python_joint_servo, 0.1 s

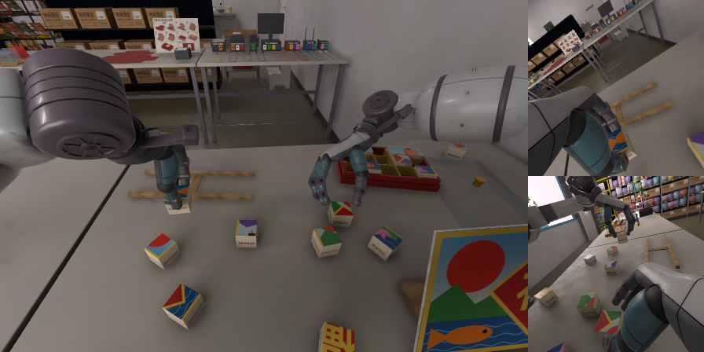R joints -25 111 45 100 154 -75 -45, 562 -325 55, -66 26 -70, 37 93 -1, 52, tips 21 21 153, 30 94 155, 5 94 155. L joints 131 43 -85 130 61 -85 76, 640 30 119, 0 0 -100, -98 20 0, 40, tips 22 -28 153, 30 -88 154, 6 -88 154. Torso joints 252. Base. Camera 267 -28 430, 73 -25 -63, -33 -94 0
right.servo_j([-0.441, 1.940, 0.794, 1.751, 2.695, -1.308, -0.779])
right.gripper.move(0.052)
right.move_thumb(0.021, 0.021, 0.153)
right.move_index(0.030, 0.094, 0.155)
right.move_middle(0.005, 0.094, 0.155)
left.servo_j([2.291, 0.751, -1.483, 2.276, 1.069, -1.484, 1.334])
left.gripper.move(0.040)
left.move_thumb(0.022, -0.028, 0.153)
left.move_index(0.030, -0.088, 0.154)
left.move_middle(0.006, -0.088, 0.154)
torso.move(0.252)
base.move(0.000, 0.000, 0.000)

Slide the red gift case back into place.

right.servo_j([-0.369, 1.933, 0.811, 1.734, 2.670, -1.339, -0.740])
left.gripper.move(0.025)
left.move_thumb(0.023, -0.039, 0.151)
left.move_index(0.029, -0.081, 0.153)
left.move_middle(0.007, -0.085, 0.153)
